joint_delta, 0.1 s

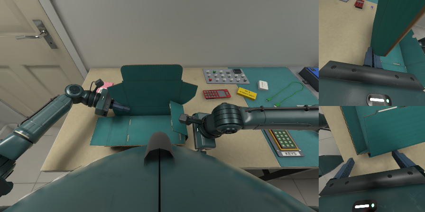R joints 67 52 -98 133 52 -65 -4, 323 -116 53, 18 26 -95, 98 -1 18, 110. L joints 28 41 -36 82 111 -70 -83, 461 143 60, 0 -90 -45, -100 -1 1, 2. Torso joints 415. Base. Head 0 52. Camera 104 0 536, 62 0 -79, 0 -100 0

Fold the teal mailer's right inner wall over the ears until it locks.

R519383488494470337587500 L502501490500485501508498 B500500500 E500500
